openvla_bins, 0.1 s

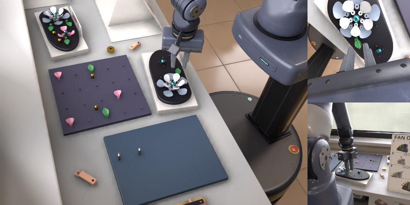R 75 -117 1061, -5 58 81, -100 -7 -1, 22. Base. Camera 815, 7 -63 -77

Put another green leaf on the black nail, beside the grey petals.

119 132 123 127 124 125 58 128 128 128
